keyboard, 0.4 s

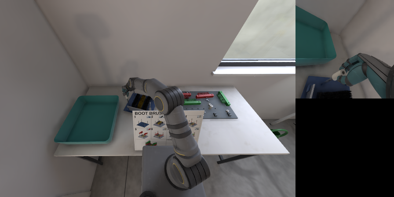R -171 587 536, -6 100 -2, -65 -2 76, 13, tips 12 25 105, 21 51 106, 5 51 105. Base. Head 0 50. Camera 749, 0 76 64, 100 0 0

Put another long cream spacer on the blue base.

> d1 f49 w2 k11 j11 x13 thumb 1 1 0
